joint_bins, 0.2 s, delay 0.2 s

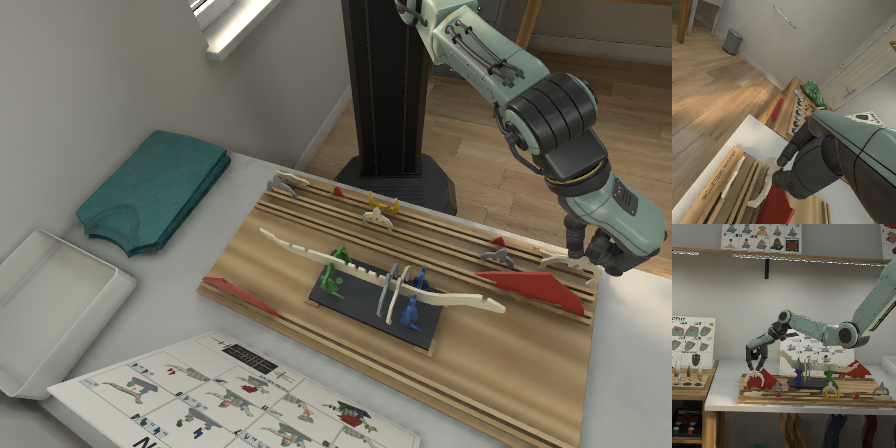R joints -20 28 69 27 -66 -50, 668 316 145, 9 2 -100, 43 90 5, 0, tips 19 42 149, 22 68 150, 8 52 79, -13 50 71. Torso joints 795. Base. Camera 936 26 656, -52 -17 -84, -10 99 -14

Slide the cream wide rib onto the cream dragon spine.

131 123 158 106 114 168 0 128 128 128 128 128 128 128 129 128 128 129 127 128 128 128 128
